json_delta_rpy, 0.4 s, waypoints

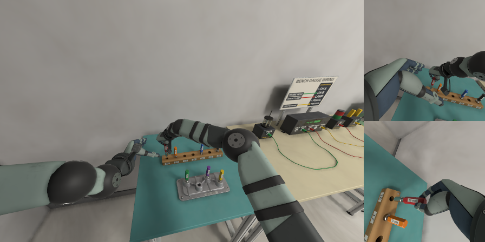R 683 -19 157, 30 -22 -93, 58 82 0, 4, tips 13 26 104, 14 49 105, 5 37 56, -9 34 51. L 504 40 313, 46 -74 -49, -86 -50 -4, 81, tips 13 10 103, 18 -89 104, 3 -89 105, -11 -90 102. Base. Camera 144 -16 643, 84 -16 -52, -18 -98 0

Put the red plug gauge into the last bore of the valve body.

{"right": {"position": {"x": -69.4, "y": -30.3, "z": 22.5}, "rotation": {"roll": -0.1, "pitch": 0.0, "yaw": 1.2}, "grip": 0.00, "thumb": {"thumb_x": 1.1, "thumb_y": 16.1, "thumb_z": -5.2}, "index": {"index_x": 2.2, "index_y": -16.8, "index_z": -6.9}, "middle": {"middle_x": 0.0, "middle_y": -0.1, "middle_z": -2.1}, "ring": {"ring_x": 0.0, "ring_y": 1.0, "ring_z": -2.4}}, "left": {"position": {"x": -0.5, "y": 0.1, "z": 0.1}, "rotation": {"roll": 0.1, "pitch": -0.1, "yaw": 0.0}}, "base": {"forward": 0.2, "left": -0.1, "turn_left": 0.0}}
